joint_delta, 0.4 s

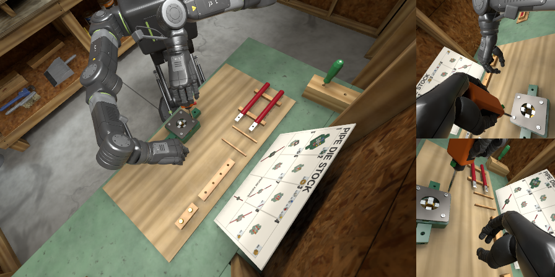R joints 106 11 -74 21 113 -93 -76, 672 -132 129, 0 0 -100, 1 100 0, 15, tips 15 32 124, 24 62 125, 6 62 125, -10 40 66, -22 39 59. L joints 125 17 -87 96 78 -81 66, 527 -35 227, 5 0 -100, -96 27 -5, 36, tips 16 -21 124, 21 -72 125, 4 -72 125, -12 -69 120, -28 -68 109. Torso joints 168. Base. Camera 933 -42 742, -41 5 -91, 34 93 -10

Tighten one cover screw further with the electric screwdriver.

R500500500501500500500499t500500500i500500500m500500500r500500500l500500500 L487499492515483506517485t504459485i499523493m500511497r501507498l500500500 B500500500
